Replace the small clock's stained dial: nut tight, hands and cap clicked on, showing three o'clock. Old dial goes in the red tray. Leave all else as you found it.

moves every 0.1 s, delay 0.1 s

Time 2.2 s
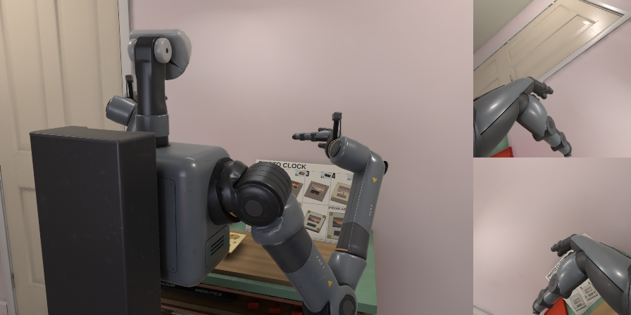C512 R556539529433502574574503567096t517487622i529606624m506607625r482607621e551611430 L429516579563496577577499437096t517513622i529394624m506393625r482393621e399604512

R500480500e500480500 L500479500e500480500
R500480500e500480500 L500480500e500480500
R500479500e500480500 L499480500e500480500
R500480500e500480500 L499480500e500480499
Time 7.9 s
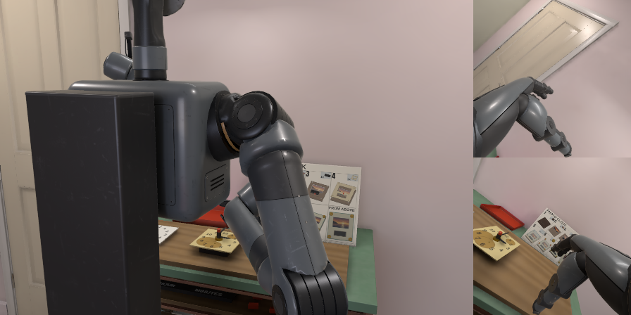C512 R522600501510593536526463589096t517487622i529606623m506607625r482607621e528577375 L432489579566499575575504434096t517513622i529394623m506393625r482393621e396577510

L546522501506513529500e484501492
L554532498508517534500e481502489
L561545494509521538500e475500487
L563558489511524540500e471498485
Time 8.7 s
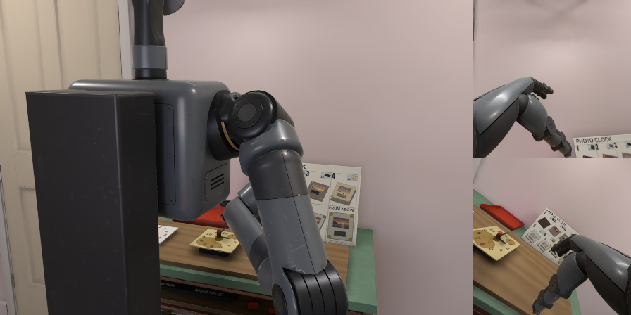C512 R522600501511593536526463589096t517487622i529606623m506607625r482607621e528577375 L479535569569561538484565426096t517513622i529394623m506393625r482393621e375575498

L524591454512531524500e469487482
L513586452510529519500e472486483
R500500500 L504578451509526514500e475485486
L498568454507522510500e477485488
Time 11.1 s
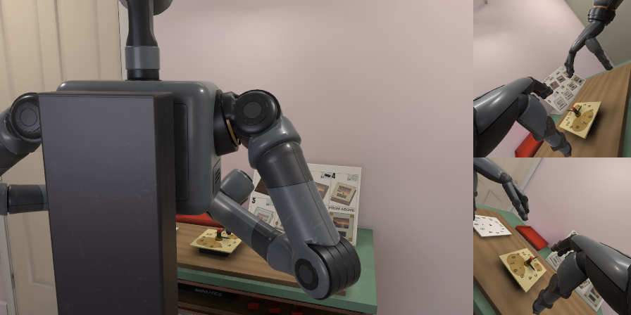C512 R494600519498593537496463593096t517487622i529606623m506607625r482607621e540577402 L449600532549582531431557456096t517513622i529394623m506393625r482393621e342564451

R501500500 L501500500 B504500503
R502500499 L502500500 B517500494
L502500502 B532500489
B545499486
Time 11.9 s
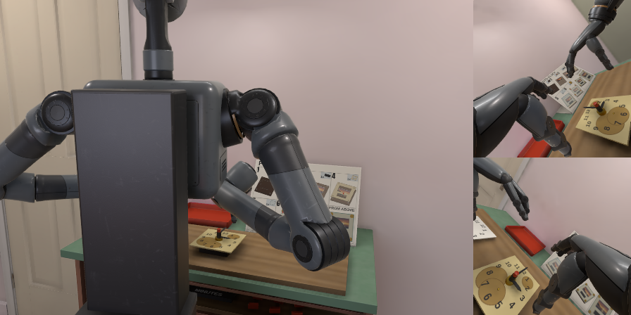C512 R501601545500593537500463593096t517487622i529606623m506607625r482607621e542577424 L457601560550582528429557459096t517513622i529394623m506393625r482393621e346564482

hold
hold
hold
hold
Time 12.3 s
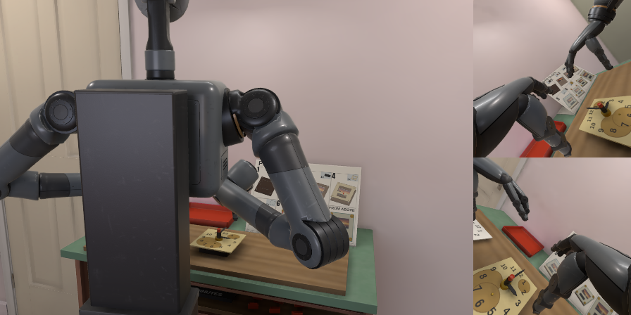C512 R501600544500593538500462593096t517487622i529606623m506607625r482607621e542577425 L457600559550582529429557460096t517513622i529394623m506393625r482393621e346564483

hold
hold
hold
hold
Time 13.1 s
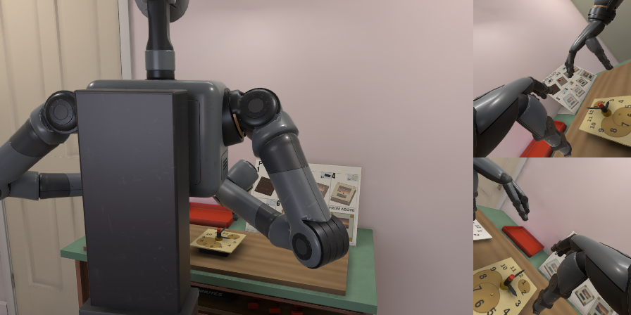C512 R501600545500593537500463593096t517487622i529606623m506607625r482607621e542577425 L457600560550582528429557459096t519512622i529393623m506393625r482393621e346564483

Lt558444488i503473483m500475493r499487495
Lt549420467i504469477m500463483r497473485
Lt510414454i503477481m500471484r497471480
Lt482437464m500483488
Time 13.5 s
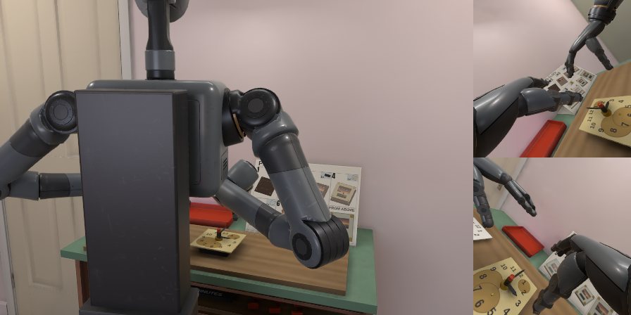C512 R501600544500593537500463593096t517487622i529606623m506607625r482607621e542577425 L457600560550582528429557459053t583430592i532365605m506356610r479367607e346564483

Lt481471484m500493493r499491492
Lt490492497i500498498m500499498
Lt497507507i498520515m500525516r501510509
Lt492521512i494554526m500572517r505553521
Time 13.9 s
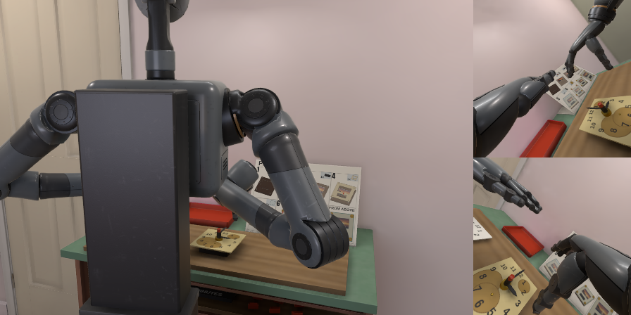C512 R501600544500593537500463593096t517487622i529606623m506607625r482607621e542577425 L457600560550582528429557459023t563402578i532368608m506357610r479360602e346564483

Lt481534511i492576519m500596482r508591497
Lt469543501i494562505m500573454r507583458
Lt470536494m500531457r503544451
Lt481520494
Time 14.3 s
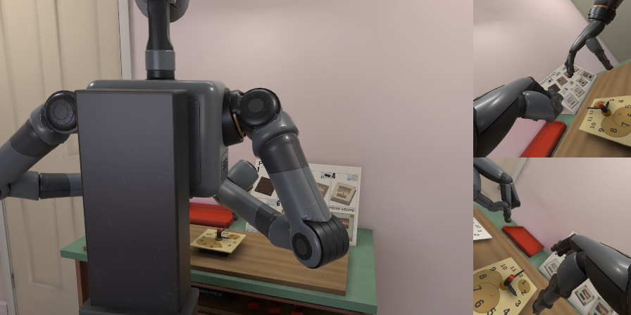C512 R501600545500593537500463593096t517487622i529606623m506607625r482607621e542577425 L457600560550582528429557459000t535446588i524449625m506455581r487459577e346564483

Lt491508494i500503499m500501494
Lt491504496i500497501r500500495
R497504501497499500500t500506502i499494501m500494500r501494500 L504504497500503499500t492504496i500496501
R491510503493499500500t500511502i499489501m500488500r501488500 L510511493500507498500t492503495i501492503
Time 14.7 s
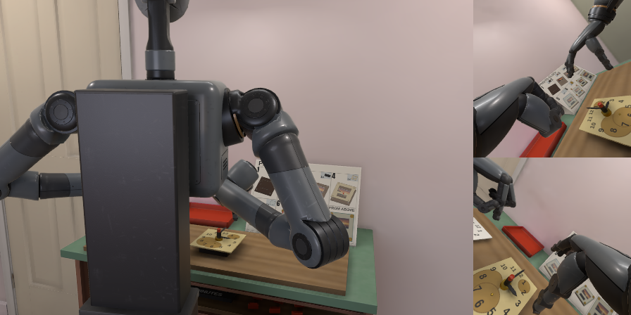C512 R501601544500593536499464593096t517488622i529604624m506605625r482605621e542577427 L458601559551582528428558461000t535453587i523463619m506456575r487460567e346564484

R485518507489498499500t500512501i499489501m500488500r501488500 L519522487501513496500t492503495i501491504
R479526510484497499500t500512500i499488500m500488500r501489500 L527532482501519495500t492504496
R477528511481497499500t500510500i499488500m500488500r501488500 L528534481501521495500t492504495
R478525510482497499500t500511500i499489500m500488500r501488500 L524531483501519495500t493504496
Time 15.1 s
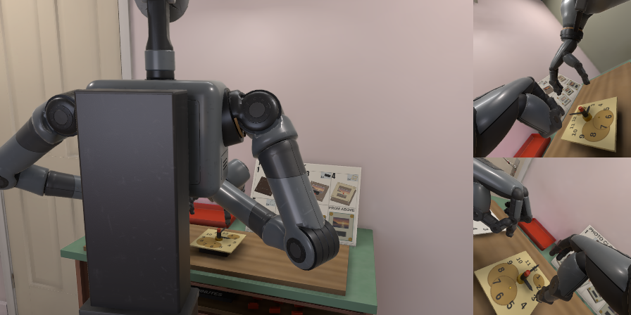C512 R493611547501599515496485599067t517504624i527587625m506589625r484589621e539586441 L468612552561577515425563480000t535454586i523464619m506456575r487460567e348558504

R483519507487497500500t500512500i499489500m500488500r501488500 L518524485500516496500t493504495i501490504
R488512503491498500500t500510500i499488500m500488500r501488500 L513517488500512497500t493504496
R494506501495499500500t500510500i499488500m500488500r501488500 L508509493500506499500i500495502
R498502500t500509500i499494500m500493500r500495500 Lt498500498
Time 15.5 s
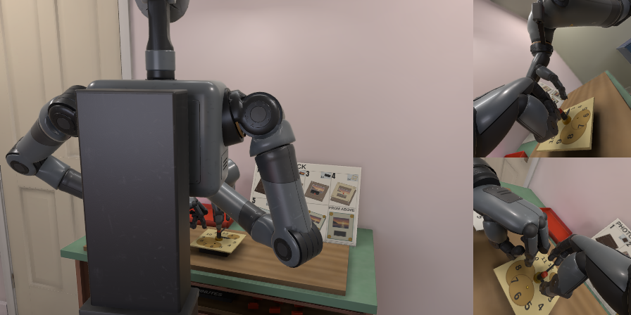C512 R487618549501600499493501600039t517517624i526573625m506573625r485573621e535590451 L475620547567574505426567493000t528458582i523453623m506456575r487460567e354556518

Rt500509500i499495500m500495500r500494500 Lt497499498
R500500500t500503499i500495499 Li500501500
Rt501516495i499487497m500493498 Lt498499499
Rt500502500i500498500m500499500
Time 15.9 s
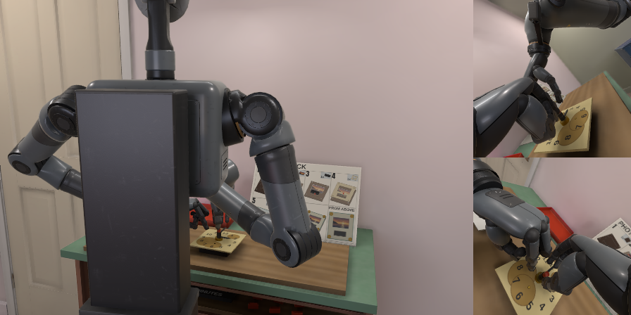C512 R487618549501600499493501600022t517527623i525564624m506567624r486568621e535590451 L475620547566575505426567493000t525457581i524452624m506456575r487460567e354556518

Rt501512497i500495499m500497499
R500503500t499496502i500504501m500501501 L502505500t499499500i500501500
R501508500t499495502i500505501m500501501 L506512500
R501510500t499493502 L508517501
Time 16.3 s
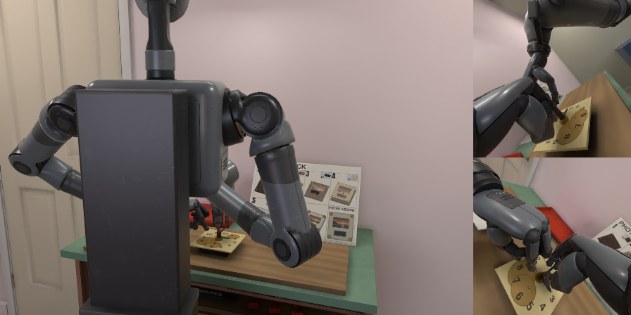C512 R487619549501600499493501600019t517530623i525565624m506566625r486567621e535589451 L476623547566575505426567493000t524456581i523453624m506456575r487460567e356558519

R501509500m500501500 L508519501
R500508500 L505518500
R500507500 L500516500
R499505500 L497513500
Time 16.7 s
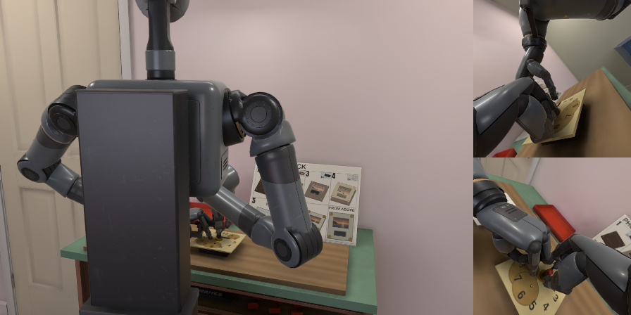C512 R487623549501600499493501600024t517527624i525567625m506567625r486567621e535589450 L478631547566575505426567493000t524456581i524453624m506456575r487460567e360562519

L496511500i500501500
L495513500
L495515499
L496515499
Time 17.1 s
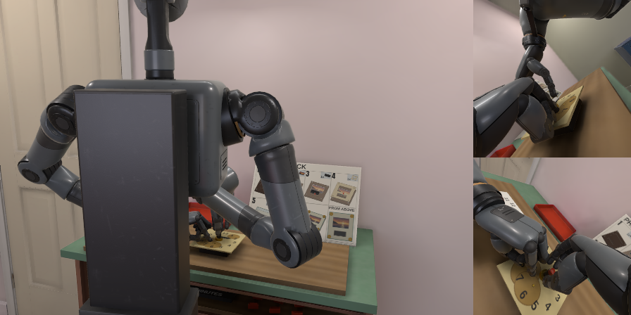C512 R487623548501600500493500600024t517527624i525567625m506567625r486567621e535589450 L476632547568573505427568493000t524456581i524447626m506456575r487460567e360563519

L497515500
Li499507498
R501500501 Li499508497
Lt500501500i499509497
Li499512496
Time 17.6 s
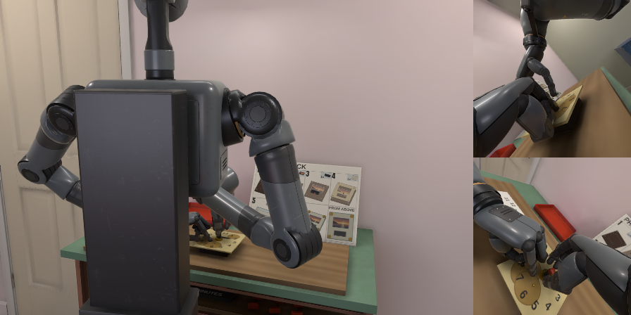C512 R487623548501600500493500600024t517527624i525567625m506567625r486567621e535589450 L476632547568573505427568493000t524455580i524444626m506456575r487460567e360563519

Li499514495
Lt500502501i499515495
Li499516495
Li499516494
R501501502 Li499516494
R501501503 Li499517494
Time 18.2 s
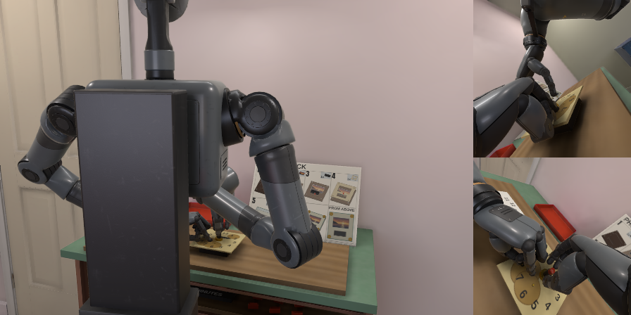C512 R487623548501600500493500600024t517527624i525567625m506567625r486567621e535589450 L476632547568573505428569493000t524456580i524447626m506456575r487460567e360563519

Li499517493
Li498519492
hold
hold
Rt500504500i500496500m500497500r500496500 Li498521491
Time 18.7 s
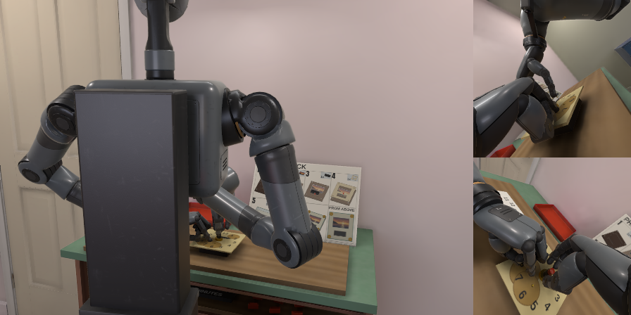C512 R487624549501600500493500600024t517527624i525567625m506567625r486567621e535589450 L477632547569573505428569493000t524456581i524448625m506456575r487460567e360563519

Rt500506500i499494500m500495500r500494500 Li498521490
Rm500495500 Lt499500500i498522490
R501500501t500505500i499494500m500495500r501494500 Li498522489
Rt500505500i499494500m500495500r501494500 Lt500499500i498523489
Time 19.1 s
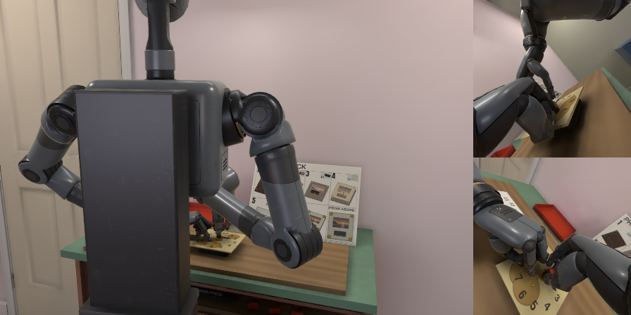C512 R488623549501600500493500600012t517533624i525561625m506562625r486561621e535589450 L477632547569573505428569493000t523456581i524449625m506456575r487460567e360563519

R500501501t500505500i499494500m500495500r501494500 Li498524488
Rt500500499i499493500m500495500r501494500
Rt500499500i500498500m500495500r500495500 Li498524488
Rt500502500i500497499m500499500r500496499 Li498525487
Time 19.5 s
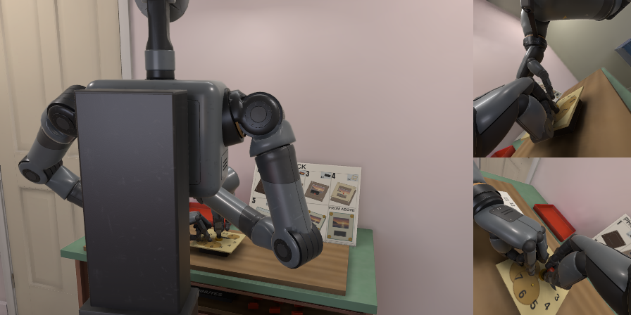C512 R488623549501600500493500600006t516534624i524556626m506556625r487553621e535589450 L477631547569572505428569493000t523456581i524450625m506456575r487460567e361563519

Rt502515496i499491496m500498498r500496499
Rt503526490i499485494m500495497r500497500 Li498525487
Rt504528488i499483493m500493496 Li498526486
Rt503522491i499486494m500494497
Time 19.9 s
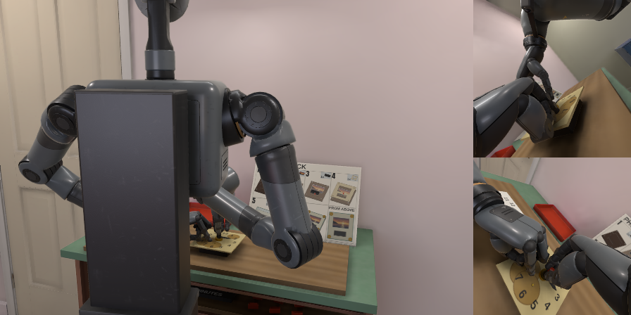C512 R487623548501600500493500600002t516537623i524554625m506556625r487549621e535589450 L477631547569572505428569493000t523456581i524450625m506456575r487460567e361563519

Rt503521492m500493497 Li498527486
Li498527485
hold
Rt503523490 Li498527485
Rt504526489i499484493m500492496
Rt504528487i499483492m500491495 Li498528484
Rt504529486i499482492
hold
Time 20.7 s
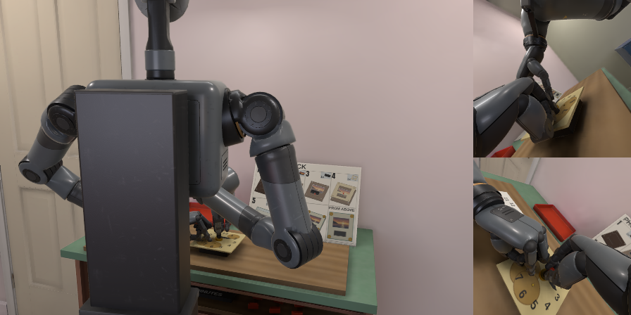C512 R487623548501600500493500600001t516537623i524554625m506556625r487549621e535589450 L477631547569572505428569494000t523456581i524451624m506456575r487460567e361563519

Rm500490495
Li498528483
hold
Li498529483
R501499502
R501498502
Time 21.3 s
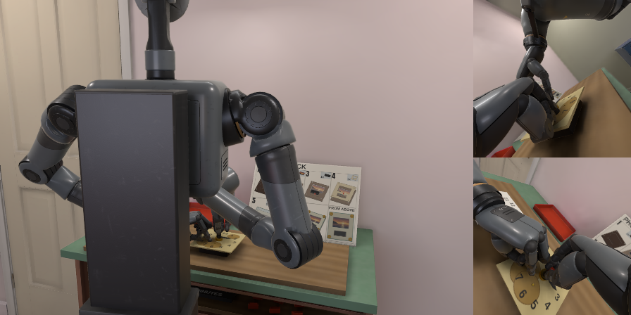C512 R487623548501600500493500600001t516538623i524554625m506557625r487549621e535589450 L477631547569572505428569494000t523456581i524452624m506456575r487460567e361563519

R501497503 Li498529483
R501496503
R501495502
R501494503 Li498528483
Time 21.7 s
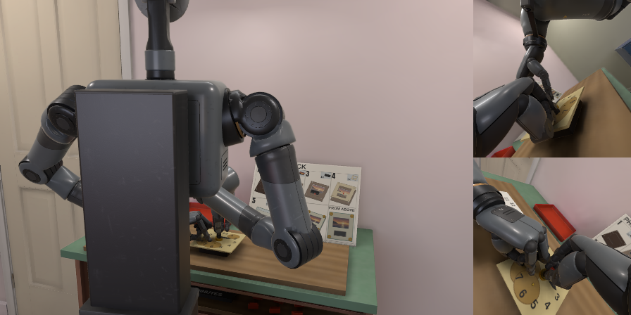C512 R487623548501600499493501600001t516538623i524554625m506557625r487549621e535589450 L477631547569572505428569493000t523456581i524453624m506456575r487460567e361563519

R500493503
R501492503
R501491503t504527487m500488493 Li498528482
R501490503
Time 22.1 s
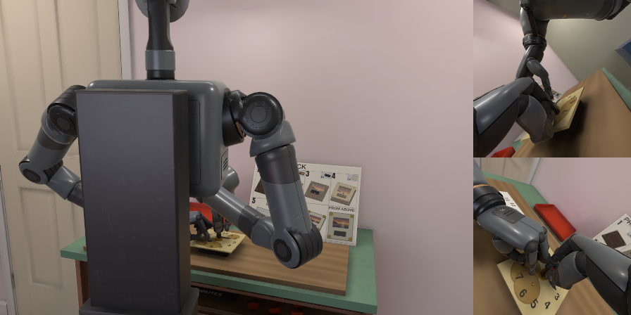C512 R487623548501600499493501600001t516538623i524554625m506558625r487549621e535589450 L478631547569572505428569493000t523456581i523453624m506456575r487460567e361563519

hold
Rt505521491i499487494
Rt505516494i499493497m500488494 Li498528482
R499501502 Li498528482
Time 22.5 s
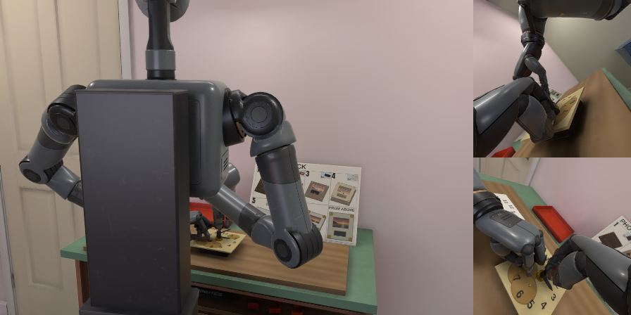C512 R488620548501600500493500600000t515540622i524550624m506559625r487549621e535589450 L478631547569572505428569493000t523456581i523453624m506456575r487460567e361563519

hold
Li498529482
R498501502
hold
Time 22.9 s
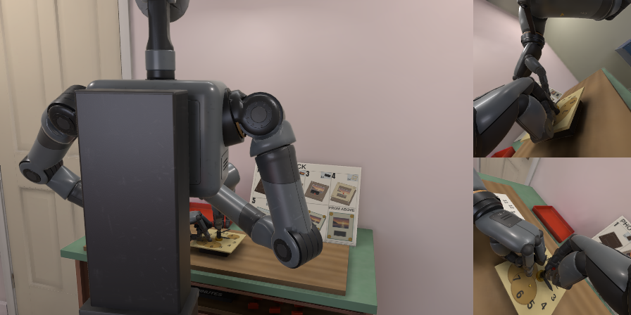C512 R488620548501600500493500600000t516539622i524550624m506558625r487549621e535589450 L478631547569572505428569493000t523456581i523453624m506456575r487460567e361563519

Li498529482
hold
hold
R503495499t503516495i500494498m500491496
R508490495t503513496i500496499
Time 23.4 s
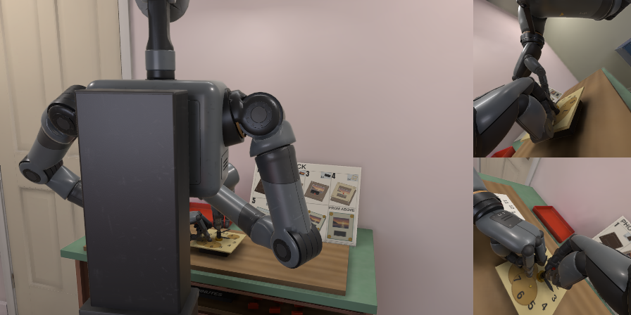C512 R487620548501600500493500600000t516539622i524550624m506558625r487549621e535589450 L477631547569572505428569493000t523456581i523453624m506456575r487460567e361563519

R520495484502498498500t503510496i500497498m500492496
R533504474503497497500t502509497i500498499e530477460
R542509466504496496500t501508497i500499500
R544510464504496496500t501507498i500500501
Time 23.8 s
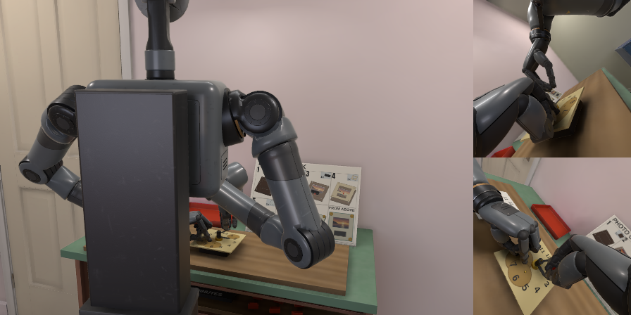C512 R499619540504600503490497599000t517539623i524550624m506559625r487549621e546580435 L477631547569572505428569493000t523456581i524453624m506456575r487460567e361563519

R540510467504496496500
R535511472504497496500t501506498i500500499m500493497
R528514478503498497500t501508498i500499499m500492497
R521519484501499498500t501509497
